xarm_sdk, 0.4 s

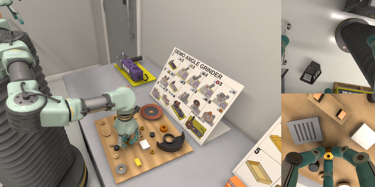R -7 -674 33, 0 0 -100, -64 -77 0, 15, tips 0 -15 147, 13 8 148, -14 8 148. L 391 226 338, 0 0 -100, 0 -100 0, 142, tips 0 82 147, 71 -41 147, -71 -41 147. Base. Camera -449 -882 663, 75 25 -61, 32 -95 0
right.set_servo_cartesian([-6.7, -674.3, 33.3, -179.9, -0.1, -40.1])
right.set_gripper_position(88)
right.move_thumb(0.0, -14.5, 147.5)
right.move_index(13.4, 7.9, 147.5)
right.move_middle(-13.6, 8.2, 147.6)
left.set_servo_cartesian([391.5, 225.7, 338.2, 180.0, 0.1, 0.0])
left.set_gripper_position(850)
left.move_thumb(0.0, 82.0, 146.6)
left.move_index(71.1, -41.0, 146.5)
left.move_middle(-71.1, -41.0, 146.5)
base.move(0.0, 0.0, 0.0)

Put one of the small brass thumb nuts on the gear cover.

right.set_servo_cartesian([-7.4, -673.8, 51.2, -179.9, 0.0, -40.1])
right.set_gripper_position(0)
right.move_thumb(0.0, -5.6, 142.5)
right.move_index(2.0, 1.6, 140.7)
right.move_middle(-2.3, 1.8, 140.9)
left.set_servo_cartesian([391.5, 225.9, 338.1, 180.0, 0.1, 0.0])
base.move(0.0, 0.1, 0.0)
